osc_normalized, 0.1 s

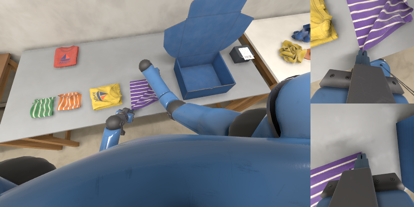R 618 -129 821, 22 -34 -92, -13 -94 32, 2. L 387 88 828, 49 -26 -83, -47 -88 0, 2. Base. Camera 88 -12 1594, 39 -8 -92, -20 -98 0

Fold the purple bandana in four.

[0.000, 0.000, 0.000, 0.000, 0.000, 0.000, 0.92, 0.000, 0.000, 0.000, 0.000, 0.000, 0.000, 0.20, 0.000, 0.000, 0.000]
